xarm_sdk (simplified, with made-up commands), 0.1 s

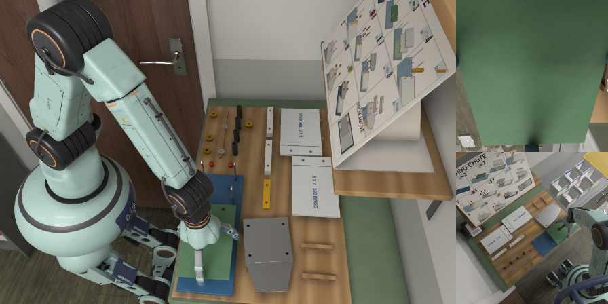R 330 -162 65, 2 0 -100, 87 -50 2, 142, tips 0 -80 147, 72 40 147, -69 39 147. Base. Camera 482 -574 932, -12 64 -76, 99 11 -6
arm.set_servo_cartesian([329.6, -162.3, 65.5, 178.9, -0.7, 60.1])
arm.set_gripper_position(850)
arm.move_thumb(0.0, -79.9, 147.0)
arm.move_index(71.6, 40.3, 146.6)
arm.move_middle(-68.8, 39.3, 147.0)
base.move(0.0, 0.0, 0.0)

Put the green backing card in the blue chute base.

arm.set_servo_cartesian([329.6, -162.3, 63.5, 178.9, -0.7, 60.1])
arm.set_gripper_position(776)
arm.move_thumb(1.0, -73.5, 149.1)
arm.move_index(64.2, 35.0, 149.6)
arm.move_middle(-64.6, 36.2, 148.7)
